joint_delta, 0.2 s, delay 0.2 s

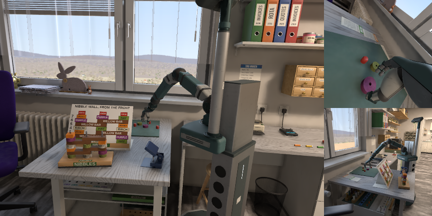R joints 9 58 78 8 0, 750 -92 812, 0 0 -100, 99 -15 0, 60, tips 15 10 124, 24 84 125, 6 84 125. Torso joints 613. Base. Camera -546 1021 1341, 69 -69 -23, -70 -71 4

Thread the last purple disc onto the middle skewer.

R500502500497500501t500499500i500499500m500500499 B500500500
